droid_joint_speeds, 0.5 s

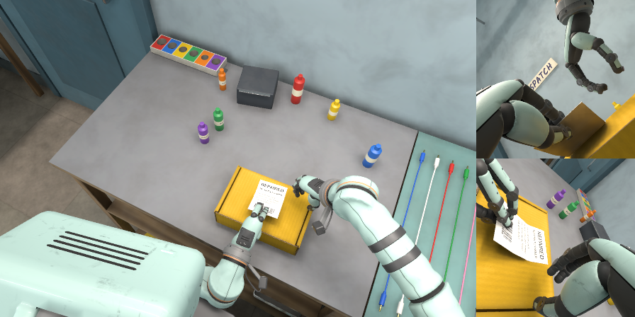R joints 59 58 -46 111 96 -73 22, 491 -124 121, 1 1 -100, 53 85 1, 30, tips 13 18 104, 18 60 105, 3 60 105. L joints 27 6 -66 109 -45 -97 102, 426 -43 109, 87 4 -50, -50 -3 -87, 0, tips 14 -32 105, 19 -41 105, 4 -41 105. Torso joints 234. Base. Camera 109 -140 903, 46 24 -86, 44 -90 -1

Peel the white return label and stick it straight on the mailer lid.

[0.00, 0.00, 0.00, 0.00, 0.00, 0.00, 0.00, 0.63, 0.000, 0.000, 0.000, 0.000, 0.000, 0.000, 0.000, 0.000, 0.000, -0.01, 0.08, -0.01, 0.07, 0.07, 0.09, -0.05, 1.00, 0.000, 0.000, 0.000, 0.000, 0.000, 0.000, 0.000, 0.000, 0.000, 0.000, 0.000, 0.000, 0.000]
